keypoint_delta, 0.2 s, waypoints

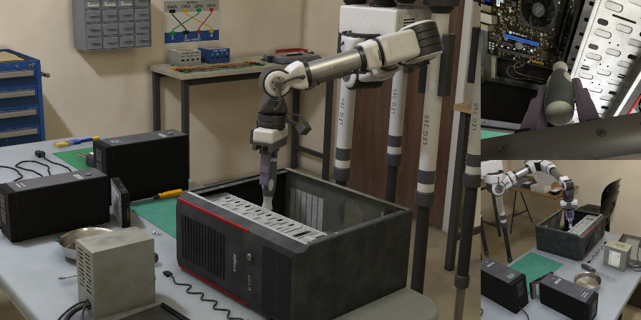R 69 501 1568, -6 100 -5, -37 -6 -93, 31. Base. Camera 731, 0 28 96, 100 -1 0

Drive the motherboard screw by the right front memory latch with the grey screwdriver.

R503504502513500478484500523 B500500500
